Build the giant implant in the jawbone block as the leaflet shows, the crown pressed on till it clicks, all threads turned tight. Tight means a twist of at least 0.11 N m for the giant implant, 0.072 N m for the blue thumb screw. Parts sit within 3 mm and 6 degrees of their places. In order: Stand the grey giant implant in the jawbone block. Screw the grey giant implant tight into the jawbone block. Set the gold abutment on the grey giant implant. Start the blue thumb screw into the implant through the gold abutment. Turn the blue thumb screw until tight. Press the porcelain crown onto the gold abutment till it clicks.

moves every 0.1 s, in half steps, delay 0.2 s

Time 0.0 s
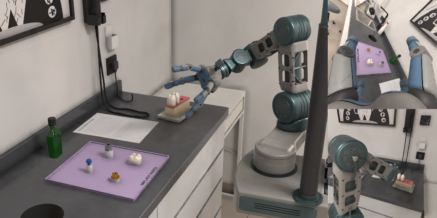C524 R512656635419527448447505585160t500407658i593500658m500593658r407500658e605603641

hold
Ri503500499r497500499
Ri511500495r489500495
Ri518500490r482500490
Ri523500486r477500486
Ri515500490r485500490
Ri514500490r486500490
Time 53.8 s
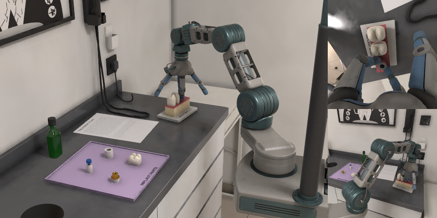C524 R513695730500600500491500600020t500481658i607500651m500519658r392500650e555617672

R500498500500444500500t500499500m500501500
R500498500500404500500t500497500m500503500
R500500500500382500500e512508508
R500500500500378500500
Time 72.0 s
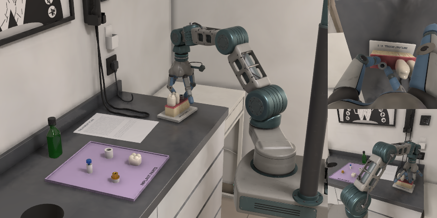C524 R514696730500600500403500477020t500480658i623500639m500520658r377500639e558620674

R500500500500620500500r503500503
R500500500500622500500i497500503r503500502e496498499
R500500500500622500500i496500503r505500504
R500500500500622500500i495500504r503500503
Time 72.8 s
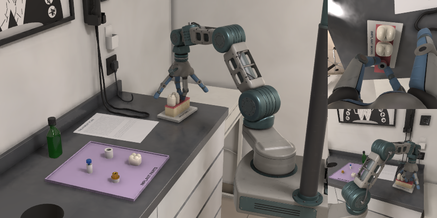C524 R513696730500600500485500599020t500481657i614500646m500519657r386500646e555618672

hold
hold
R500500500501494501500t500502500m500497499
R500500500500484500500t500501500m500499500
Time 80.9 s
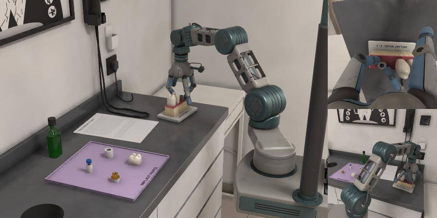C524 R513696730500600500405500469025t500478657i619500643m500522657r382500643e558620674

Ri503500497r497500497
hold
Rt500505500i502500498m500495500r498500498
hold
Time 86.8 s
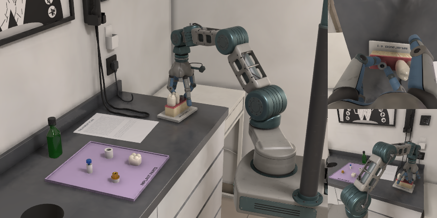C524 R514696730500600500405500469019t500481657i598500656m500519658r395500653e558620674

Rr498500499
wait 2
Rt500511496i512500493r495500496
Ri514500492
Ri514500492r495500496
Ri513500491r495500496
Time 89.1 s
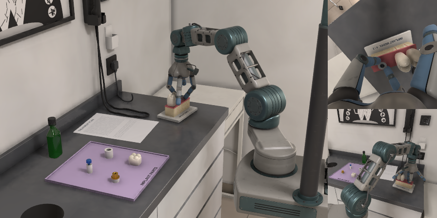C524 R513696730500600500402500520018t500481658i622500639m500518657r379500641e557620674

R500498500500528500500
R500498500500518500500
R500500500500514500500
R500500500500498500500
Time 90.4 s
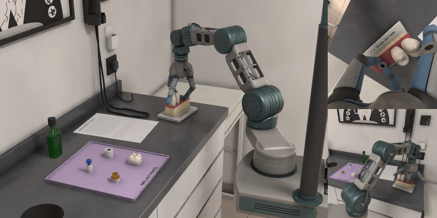C524 R513696730501600500415500553018t500481658i622500639m500518657r379500641e557619673

R500498500500536500500
R500500500500496500500
R499500499500482500500
hold
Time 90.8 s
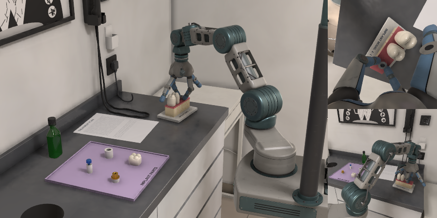C524 R514696730501600500425501567019t500481658i622500639m500519657r379500641e556619673

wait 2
Rt500509496i503500497m500485493r496500496
R497498497t500504498i501500499m500494497r498500499
R497496497t500499500i501500500m500501500r501500501
R499494499t500497500i501500500m500503500r502500502
R499488499t500496500i499500500m500504500
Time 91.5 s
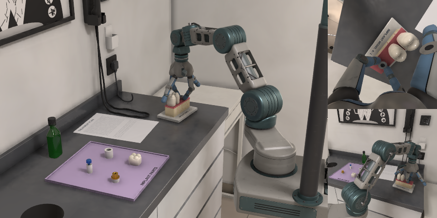C524 R514696730501600500423501563020t500480658i622500639m500519657r377500639e556619673

R499476499t500487499i499500500m500513499r499500499
R500456500i501500500m500511500
R498438493501500501500t500492500i502500499r498500498
R487432464512496508500t500498500
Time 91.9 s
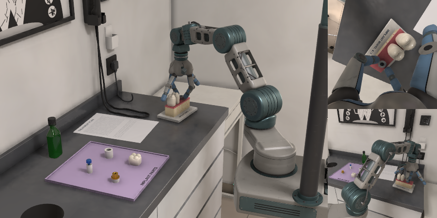C524 R513692730501600500422500563037t500471658i622500639m500527657r378500640e556618672

R475438429522490514500
R465456398528486517500r499500499
R459474385526486518500
R457486380519484517500
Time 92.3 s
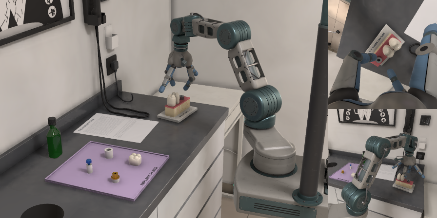C524 R509679720493599511420488559047t500467657i624500638m500532657r377500639e564608657

R457490380514484515500e551482438
R454492381506484511500e536490457
R456494382500484506500
R453496382497482503500
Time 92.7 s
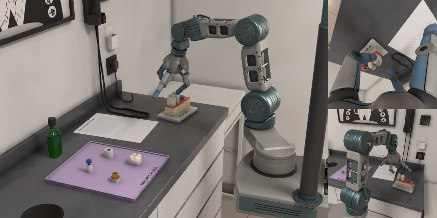C524 R500676695479595523417471547047t500467657i624500638m500532657r376500638e574603642

R453498382496482502500
R453500382494484500500
R453502382494484500500
R453504382496482502500
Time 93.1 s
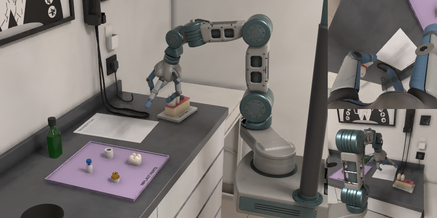C524 R490675671474595520412469537047t500467657i624500638m500532657r376500638e574602637

R454504381495482503500
R454506381493482502500
R454510383494484500500
R453512385494484500500
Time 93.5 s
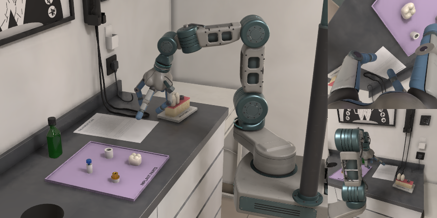C524 R480676645471595513409469527047t500467657i624500638m500532657r376500638e568602634

R453512385493484499500
R454516383494482495500
R453520382494482489500
R451526384495484482500
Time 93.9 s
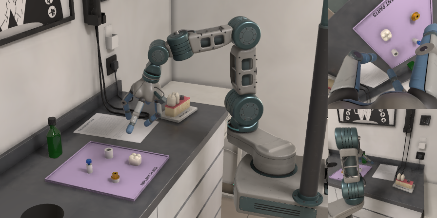C524 R470679621471596506406471517047t500467657i624500638m500532657r376500638e556603628

R452532389496484478500e394526448
R456540399497486476500
R463544413499488475500
R471546434500492479500
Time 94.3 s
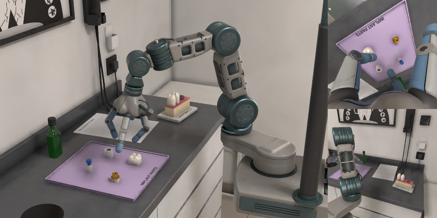C524 R461685596485599501401485507047t500467657i624500638m500532657r376500638e535608617

R479544454499494486500
R490536478500496492500
R497526492498498496500
R498518496
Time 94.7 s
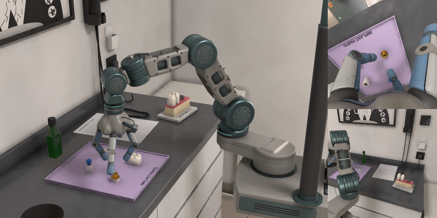C524 R455694583499600500400499501047t500467657i624500638m500532657r376500638e521613609

R500508500
hold
R500500500
hold
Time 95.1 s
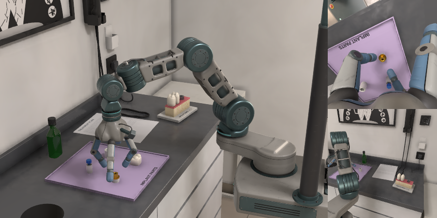C524 R455697583500600500400500501047t500467657i624500638m500532657r376500638e520614608

hold
R500504500t500505500m500495500
R500508500
R500514500t500505500
R500520500t500505500m500495500
R499524499t500505500m500495500
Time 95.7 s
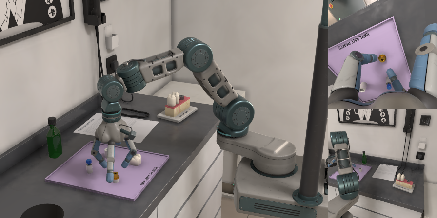C524 R455698583500600500400500500039t500471657i624500638m500529657r376500638e520614608

R500524497t500505500
R501522499t500505500m500495500
R501520501t500505500m500495500
R499516501t500505500m500495500
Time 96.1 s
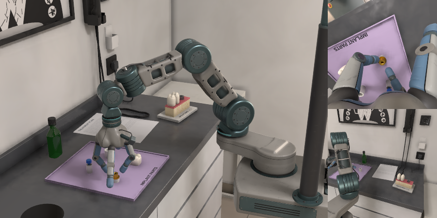C524 R455703582500600500400500500028t500477657i624500638m500524657r376500638e519616608

R500512500t500505500m500495500
Rt500505500m500495500
Rt500503500m500498500
Rt500502498i499500501m500495497
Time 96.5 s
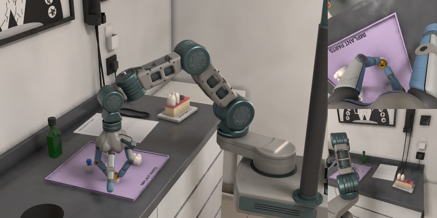C524 R455707582500600500400500500017t500483658i624500638m500518658r376500638e518616608

Rt500505497i497500503m500490495r503500503
Rt500507495i493500506m500487493r507500506
Ri493500506m500489494r507500506
Rt500508496i493500506m500489494r507500506
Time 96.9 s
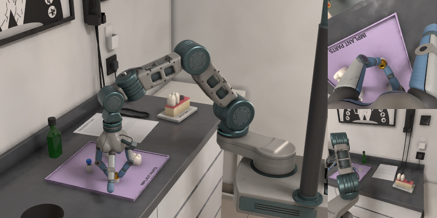C524 R455707582500600500400500500015t500483657i623500640m500517657r377500639e518616608

Rt500507497i493500505r507500505
Ri493500505r507500505
R500494500i493500505r507500505
R500484500i493500505r507500505
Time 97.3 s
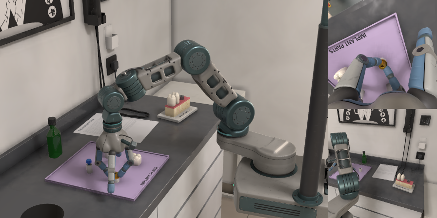C524 R455706582500600500400500500014t500484657i614500647m500517657r386500647e518616608

R500466503i493500504r507500504
R503446508500500503500i497500502r503500502
R511430529501500511500
R524424557500500521500i498500501m500489495r502500501
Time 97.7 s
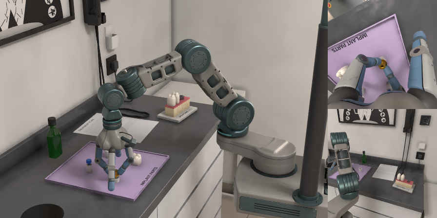C524 R455702583499600500400499500014t500484657i606500652m500517657r394500652e521614609

R537430582500500527500i499500500r501500500
R543442598503500530500
R545456605506500527500i498500501r502500501
R545464608508502521500i496500502r504500502
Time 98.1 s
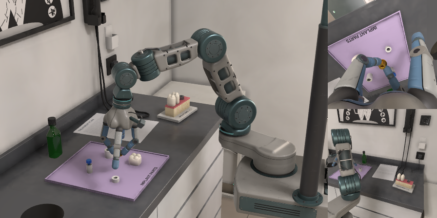C524 R460687596483599500401483500014t500484657i604500653m500517657r396500653e541606620

R544472610509502514500
R544478610510502507500
R546482611510502501500i497500501m500488494r503500501
R544484612510502498500
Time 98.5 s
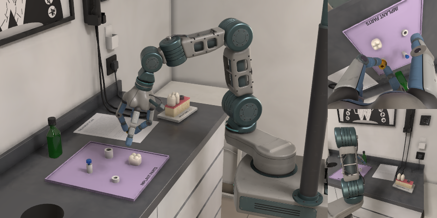C524 R469680619469595505405469500014t500484657i601500654m500517657r399500654e560603630

R544486612510502495500i497500501r503500501
R544488612510502495500
R544490612510502495500e532500521
R544494612510502495500
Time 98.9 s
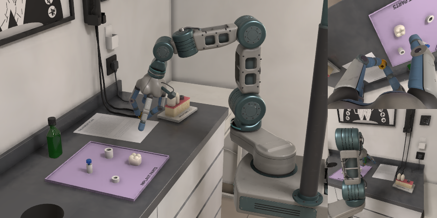C524 R479676643471595512404471499014t500484657i598500655m500517657r402500655e570602635

R546496614508502494500
R543496614507502495500
R543498614507502495500
R546500614508502494500
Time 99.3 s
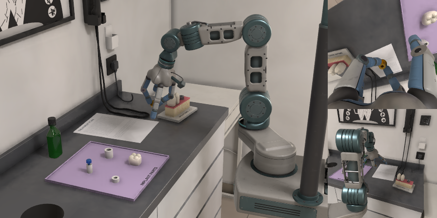C524 R489675667474595518403474498014t500484657i597500656m500517657r403500656e574602638

R544500612507502493500
R544502612502502491500
R544504615497502489500
R543506617492502485500
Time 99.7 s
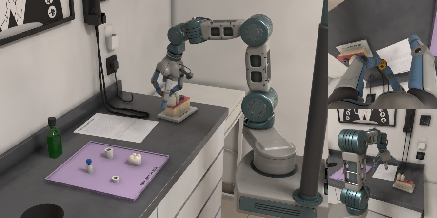C524 R498675691479595521402479498014t500484657i597500656m500517657r403500656e573603643

R540508611488502484500
R538510601483500482500
R532512588482500484500
R523512570482500487500
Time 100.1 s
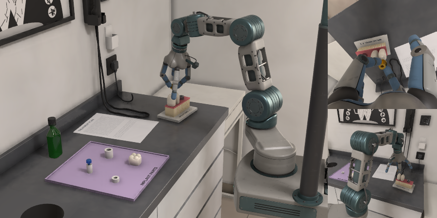C524 R507676714490598514401490500014t500484657i597500656m500517657r403500656e564608657

R515510552487500491500
R512510535493500493500
R508508521496500496500
R503506508
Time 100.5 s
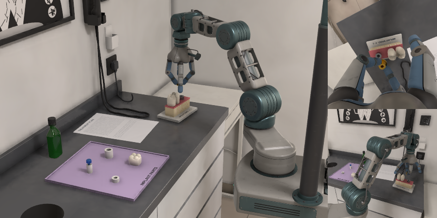C524 R512679728498600502400498500014t500484657i597500656m500517657r403500656e557616670

hold
R500502500500502500500
hold
hold
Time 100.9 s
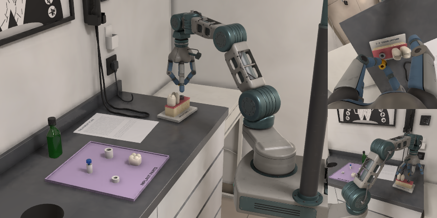C524 R513680730500600500400500500014t500484657i597500656m500517657r403500656e556617671

hold
R500504500
R500512500
R501522499
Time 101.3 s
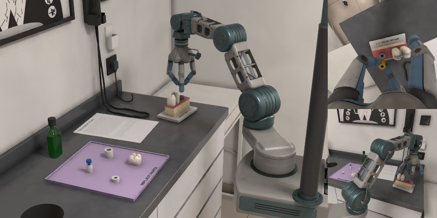C524 R513680730500600500400500501014t500484657i597500656m500517657r403500656e556617672

R501528499e507506504
R501530499
R500528500
R499522499
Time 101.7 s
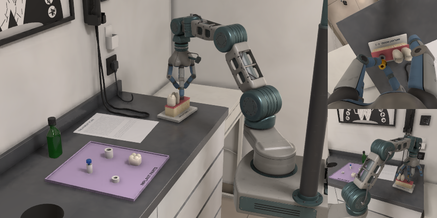C524 R514686730500600500400500501014t500484657i597500656m500517657r403500656e557618672

R499516499
hold
R501502501
R500500500
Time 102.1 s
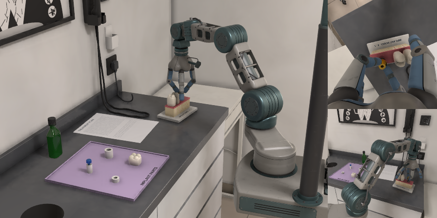C524 R513689729500600500400500501014t500484657i597500656m500517657r403500656e557618672

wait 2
R500500500
R500502500
R500504500
R500506500
R500508500
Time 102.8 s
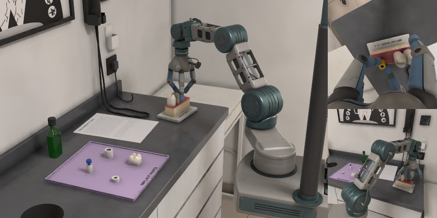C524 R513690729500600500400500501014t500484657i597500656m500517657r403500656e557618672

R500510500
R500508500
R500506500
R500504500
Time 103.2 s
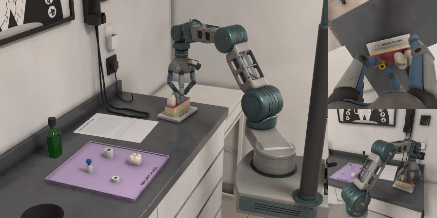C524 R513692730500600500400500501014t500484657i597500656m500517657r403500656e557618673

R500504500
R500504500
R500506500
hold
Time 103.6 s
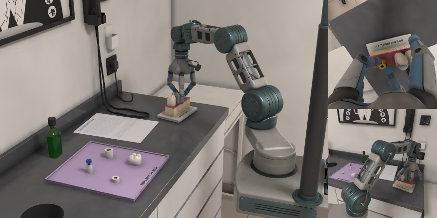C524 R513693730500600500400500501014t500484657i597500656m500517657r403500656e557619673

hold
Rt500505498m500491495
R500500500t500502500m500497499
Rt500499500m500501500
R500498500t500497500m500503500
R499490499t500495500m500505500
R499480499t500484500i512500493m500515500r488500493
R500458500t500487500i515500492m500513500r485500492
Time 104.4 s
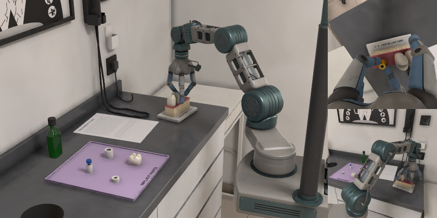C524 R514692730500600500400500501019t500481657i597500656m500519657r403500656e557618673

R498440493501498501500t500491500i519500488m500509500r481500488
R478440462513494509500i515500489r485500489
R455452424526490516500i511500491r489500491
R445466400529486518500i507500495r493500495
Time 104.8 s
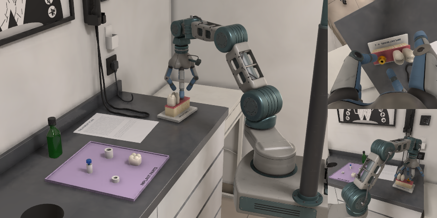C524 R513683729499600502400499500045t500468657i613500646m500532657r387500646e559615668

R442478394526484518500i503500498r495500496
R439488397518484516500i503500498
R438490396512484514500e527484452
R436492394505484510500
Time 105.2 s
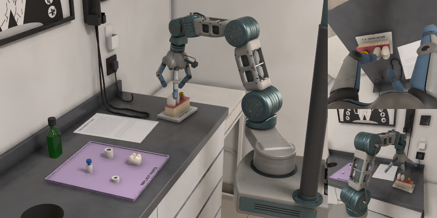C524 R501677709484597521402486488045t500468657i622500640m500532657r377500639e567605649

R438494396500484506500
R436498394497484503500
R434498394497484503500
R436500397496484502500
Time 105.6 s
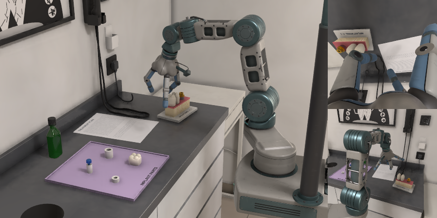C524 R487675687476595522405481476045t500468657i624500638m500532657r376500638e567604642

R437500397496482502500
R435502396496482502500
R436504394496484502500
R438508396496484502500
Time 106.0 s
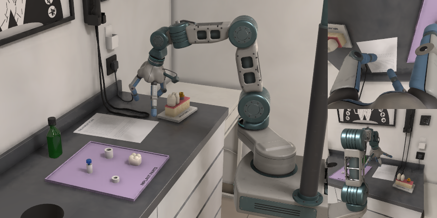C524 R473675664472595517408479466045t500468657i624500638m500532657r376500638e560604638

R436508397496484502500
R436510397496484502500
R435512396496484499500
R436516397495484493500
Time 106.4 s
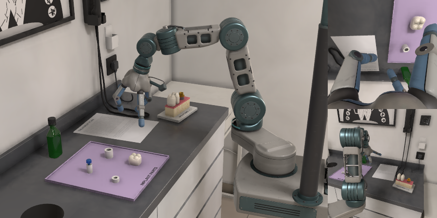C524 R460677642470595511413478456045t500468657i624500638m500532657r376500638e549605632

R435520399495484488500e415528463
R434524400493484483500
R435530401495484479500
R440536408496486475500
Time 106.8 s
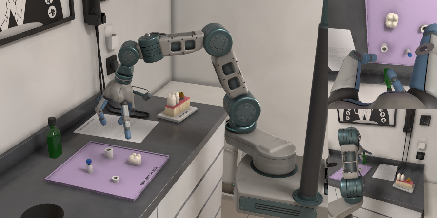C524 R447680620476597505417482447045t500468657i624500638m500532657r376500638e531610624

R449540419497488473500
R461542441497490479500
R474542460499494486500
R486534479500496492500
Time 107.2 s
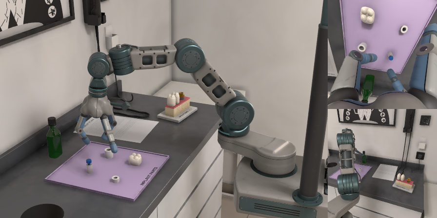C524 R435688602494600500421495439045t500468657i624500638m500532657r376500638e509621613

R492526490
R497516497499500499500
R499508499500500500500
hold
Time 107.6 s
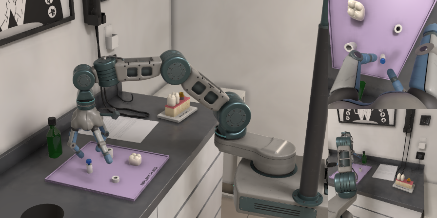C524 R433695598500600500422500437045t500468657i624500638m500532657r376500638e504626610

hold
hold
R500500503
hold
